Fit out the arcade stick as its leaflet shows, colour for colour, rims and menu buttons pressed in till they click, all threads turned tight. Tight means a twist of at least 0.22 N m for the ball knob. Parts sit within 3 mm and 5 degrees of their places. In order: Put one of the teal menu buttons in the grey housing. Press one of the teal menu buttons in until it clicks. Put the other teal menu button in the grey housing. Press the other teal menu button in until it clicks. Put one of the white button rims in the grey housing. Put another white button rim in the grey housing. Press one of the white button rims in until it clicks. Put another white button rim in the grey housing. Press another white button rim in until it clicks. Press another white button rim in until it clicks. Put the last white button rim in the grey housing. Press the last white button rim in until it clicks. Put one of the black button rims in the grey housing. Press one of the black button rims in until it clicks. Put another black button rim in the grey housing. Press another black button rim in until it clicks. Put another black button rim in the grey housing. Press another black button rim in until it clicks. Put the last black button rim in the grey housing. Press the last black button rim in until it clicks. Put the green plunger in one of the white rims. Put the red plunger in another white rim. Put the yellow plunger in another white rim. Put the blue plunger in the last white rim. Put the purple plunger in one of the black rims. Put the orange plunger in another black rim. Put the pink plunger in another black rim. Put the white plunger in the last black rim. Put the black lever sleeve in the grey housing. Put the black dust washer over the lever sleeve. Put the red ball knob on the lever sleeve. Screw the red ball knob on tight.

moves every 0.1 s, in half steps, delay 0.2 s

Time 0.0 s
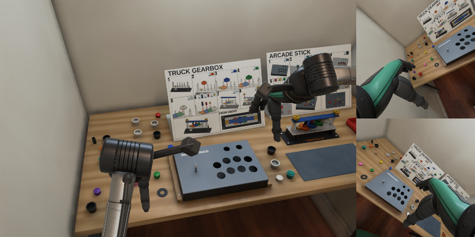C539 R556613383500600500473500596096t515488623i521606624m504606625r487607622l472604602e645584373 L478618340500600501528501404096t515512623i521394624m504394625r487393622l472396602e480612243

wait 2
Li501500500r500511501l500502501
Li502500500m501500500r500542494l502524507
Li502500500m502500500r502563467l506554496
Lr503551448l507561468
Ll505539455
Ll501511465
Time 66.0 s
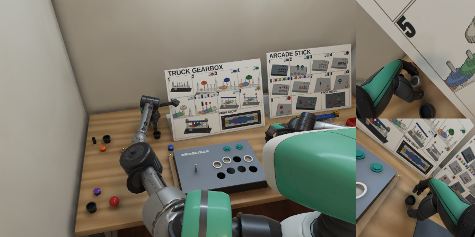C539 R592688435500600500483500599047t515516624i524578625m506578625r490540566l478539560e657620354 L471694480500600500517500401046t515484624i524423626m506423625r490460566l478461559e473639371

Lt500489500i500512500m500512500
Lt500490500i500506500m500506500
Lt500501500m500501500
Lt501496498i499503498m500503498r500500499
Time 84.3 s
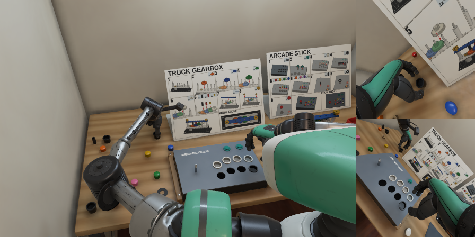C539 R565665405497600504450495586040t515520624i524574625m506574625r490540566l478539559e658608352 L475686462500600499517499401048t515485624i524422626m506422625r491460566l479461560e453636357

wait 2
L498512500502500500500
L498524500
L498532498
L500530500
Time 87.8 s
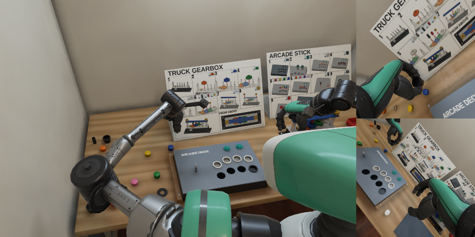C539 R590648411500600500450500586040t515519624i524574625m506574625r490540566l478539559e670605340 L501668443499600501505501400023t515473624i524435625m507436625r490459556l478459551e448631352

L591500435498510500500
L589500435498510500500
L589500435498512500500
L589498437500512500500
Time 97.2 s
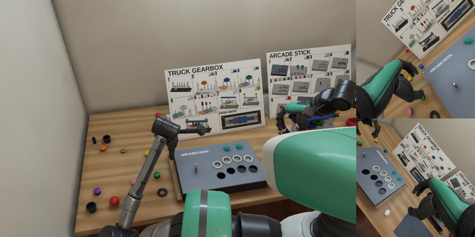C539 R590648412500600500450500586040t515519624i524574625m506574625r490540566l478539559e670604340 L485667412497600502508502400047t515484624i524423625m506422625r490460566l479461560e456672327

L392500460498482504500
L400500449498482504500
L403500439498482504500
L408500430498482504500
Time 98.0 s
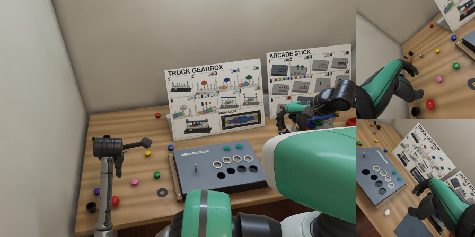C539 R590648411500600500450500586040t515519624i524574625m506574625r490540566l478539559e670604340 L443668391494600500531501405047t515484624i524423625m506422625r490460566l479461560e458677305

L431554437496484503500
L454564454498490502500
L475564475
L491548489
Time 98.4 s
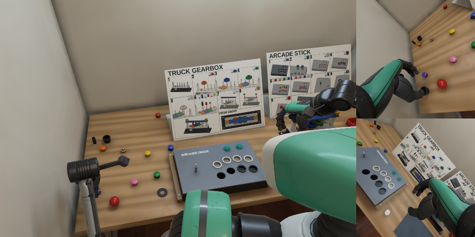C539 R589648411500600500450500586040t515519624i524574625m506574625r490540566l478539559e670604340 L428676376493600497541500409047t515484624i524423625m506422625r490460566l479461560e465682294

L499532496
L500514500
hold
L500500500
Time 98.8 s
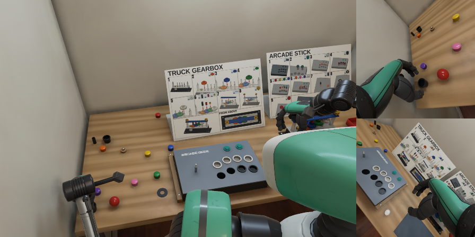C539 R590648411500600500450500586040t515519624i524574625m506574625r490540566l478539559e670604340 L426685374493600497542500409047t515484624i524423625m506422625r490460566l479461560e469683290

hold
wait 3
L500514500
L502526500498498502500
L502534498
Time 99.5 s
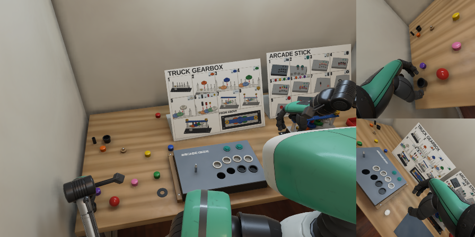C539 R589648411500600500450500586040t515519624i524574625m506574625r490540566l478539559e670604340 L426686374492600497542500409047t515484624i524423625m506422625r490460566l479461560e470683290

L500532498
L500526500
L500516500
L500508500
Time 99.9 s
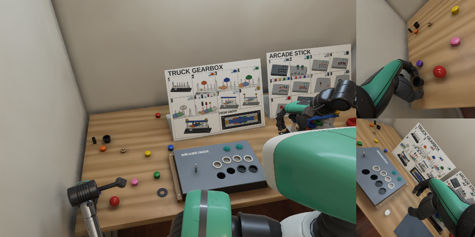C539 R590648411500600500450500586040t515519624i524574625m506574625r490540566l478539559e670604340 L426692374492600496543500410047t515484624i524423625m506422625r490460566l479461560e473684288

L500504500
hold
hold
L500494500t500494500i500505500m500505500
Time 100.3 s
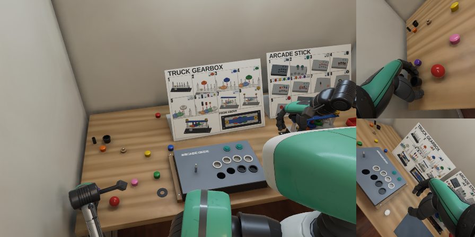C539 R590648411500600500450500586040t515519624i524574625m506574625r490540566l478539559e670604340 L426694374492600496543500410047t515484624i524423625m506422625r490460566l479461560e473685288

L498488502t500488500i500511500m500511500
L498488502t500488500i500512500m500512500
Lt500489500i500511500m500511500
Lt500497499i500501499m500501499l500500499
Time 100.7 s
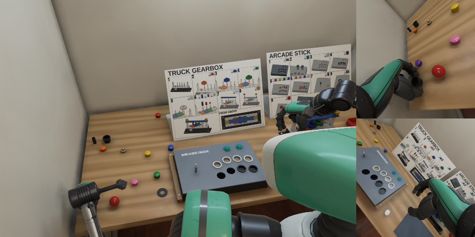C539 R589648411500600500450500586040t515519624i524574625m506574625r490540566l478539559e670604340 L426693374492600496543500410026t515474625i524433625m506432625r490460566l479461560e472684288

Lt500493498i499501499m500502498r500499498l500500497
Lt501488496i499502498m500503497r500500497l501500497
Lt501490497i499504499m500505498
L500498500t501490498i500506499m500506499r500500497l501499497
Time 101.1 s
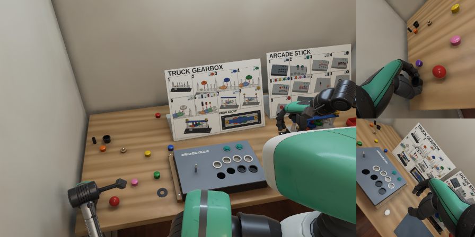C539 R590648411500600500450500586040t515519624i524574625m506574625r490540566l478539559e670604340 L426692374492600496543500410024t515471624i523433625m506432625r490459564l479461557e472684288

L500492500t500491498m500507499r500500497
L500472500
L502450500t500489497r500500497l500500498
L507424507
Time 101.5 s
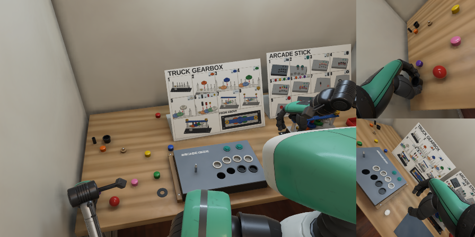C539 R589648411500600500450500586040t515519624i524574625m506574625r490540566l478539559e670604340 L426690374492600496543500410023t515471624i524435625m506433625r491460561l479460555e471684289

L512406516
L524400529500502500500r499499498l500499498
L537408541500506498500
L551426555500512500500e439454553
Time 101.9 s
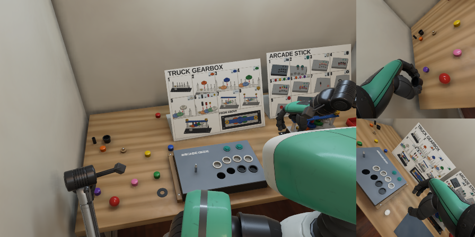C539 R589648411500600500450500586040t515519624i524574625m506574625r490540566l478539559e670604340 L429670378492600496542500409022t515471624i524435625m506433625r490459558l479459552e462680297

L558446564500520500500r500499499l500499499e441446539
L555470559498520498500
L546486548500516498500
L543496544502512498500t501490497i499505499r500499499
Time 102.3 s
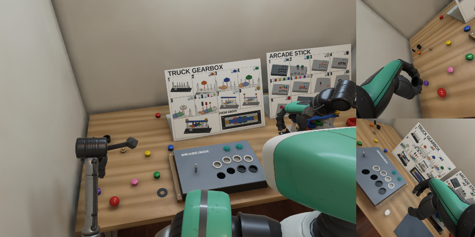C539 R590648411500600500450500586040t515519624i524574625m506574625r490540566l478539559e670604340 L441660391491600496531499405022t515471624i524435625m506433625r490458557l478458551e450670307

L547500542502512498500
L564500549500516500500
L582500553500520500500
L597500549502520500500
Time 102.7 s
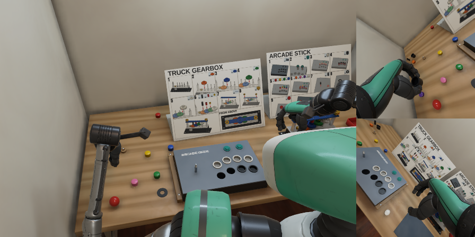C539 R589648411500600500450500586040t515519624i524574625m506574625r490540566l478539559e670604340 L452660400491600497521499402023t515471624i524435625m506433625r490458556l478458551e448666313

L604500538502518498500
L608498522502516498500e489472537
L610498508500516498500
L613500496500514498500
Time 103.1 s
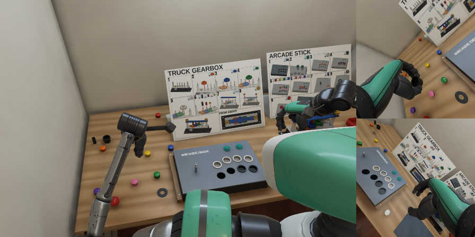C539 R590648412500600500450500586040t515519624i524574625m506574625r490540566l478539559e670604340 L471660407490600498510499400022t515471624i524435625m506433625r490458556l478458551e445660322

L612500488502514498500
L611498482502514498500
L613498480500514498500
L613498480500512498500e524490564
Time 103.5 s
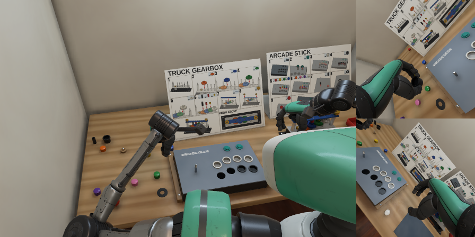C539 R589648411500600500450500586040t515519624i524574625m506574625r490540566l478539559e670604340 L496660405490599500499500400022t515471624i524435625m506433625r490458556l478458551e445656331

L611500480501512496500e534496567
L610506478500514498500e538498565
L608520478500514498500t502489498m499507497r500499500e551514561
L599536482500512498500e553526543
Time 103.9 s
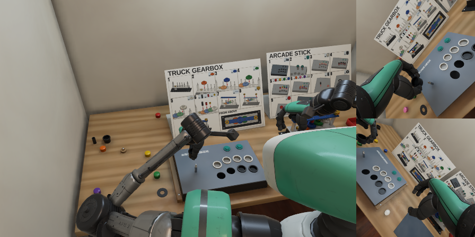C539 R590648411500600500450500586040t515519624i524574625m506574625r490540566l478539559e670604340 L519661401490600501490500401022t515471624i524435625m506433625r490458556l478458551e451655345

L585556485500512498500e545536524
L556562489e524530501
L529560492500504498500
L509544495t499489497
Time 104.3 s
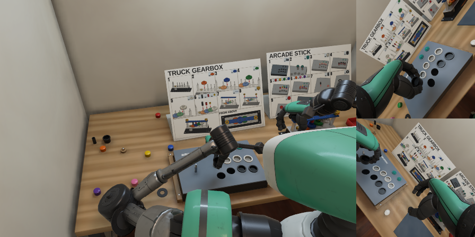C539 R590648411500600500450500586040t515519624i524574625m506574625r490540566l478539559e670604340 L534671399490600501483500401022t517472624i524435625m506434625r490457556l478458551e460661351

L500530498
hold
hold
L500500500
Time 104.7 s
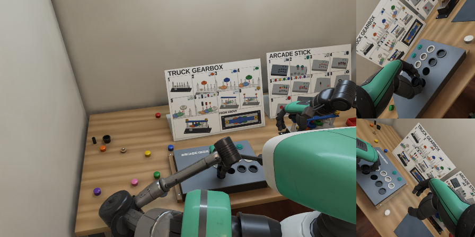C539 R589648411500600500450500586040t515519624i524574625m506574625r490540566l478539559e670604340 L535678398491600501483500401022t516471624i524435625m505434625r490457556l478458551e460662348

hold
hold
L500498500
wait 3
L502504498
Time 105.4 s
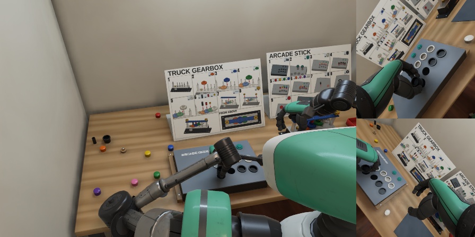C539 R590648411500600500450500586040t515519624i524574625m506574625r490540566l478539559e670604340 L535678398491600501483500401022t516471624i524435625m505434625r490457556l478458551e460662348

L506510497
L504512497
L500508500
L498506502
L498504502
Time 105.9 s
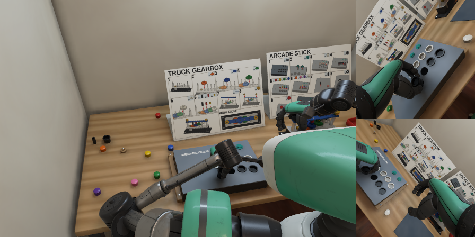C539 R590648411500600500450500586040t515519624i524574625m506574625r490540566l478539559e670604340 L536680398491600501483500401022t516471624i524435625m505434625r490457556l478458551e460663347

L498504500
L500504500
hold
L500502500
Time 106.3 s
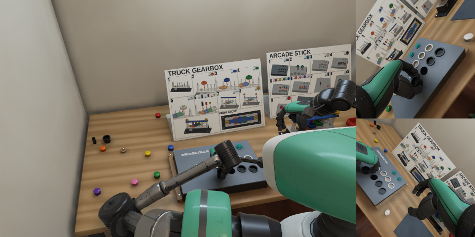C539 R590648411500600500450500586040t515519624i524574625m506574625r490540566l478539559e670604340 L535681398491600501483500401022t516472624i524435625m505434625r490457556l478458551e459663347

hold
hold
Lt499489497m501506498
hold
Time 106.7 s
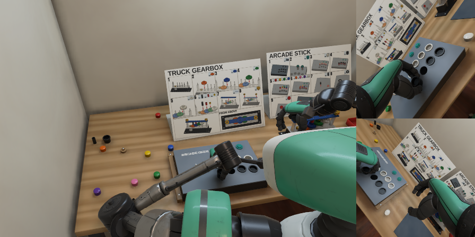C539 R590648411500600500450500586040t515519624i524574625m506574625r490540566l478539559e670604340 L535681398491600501483500401022t516472624i524435625m505434625r490457556l478458551e459663347

Lt499492498i499503499m500504499
L500500500t500497500i500501500m499502500
L500502500t501500500i500499500m499500500
Lt501501500i500498500m500499500
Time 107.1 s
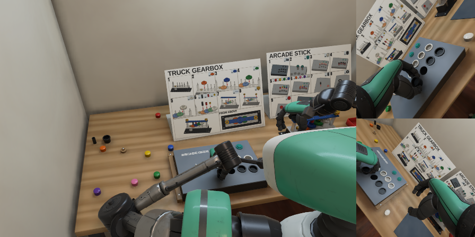C539 R590648411500600500450500586040t515519624i524574625m506574625r490540566l478539559e670604340 L535681398491600501483500401023t515472624i524435625m506433625r490457556l478458551e459663347

Lt501501500i500498500m500498500
Lt500502499i500497500m500497499
Lt500504499i500495500m500496499
L498494500503500494500t500504500i500494500m500498500
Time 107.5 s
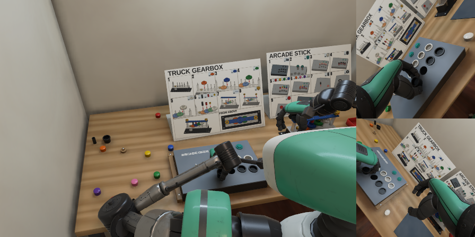C539 R590648411500600500450500586040t515519624i524574625m506574625r490540566l478539559e670604340 L535681398491600501483500401027t515474624i524433625m506431625r490457556l478458551e459663347

L496490499503500490500t500502500
L494486499504500486500t500501500r500501502l500501501
L494486501505500489500t500501500m500499500r500500504l501502505
L498492502503500492500r500501504l500501504
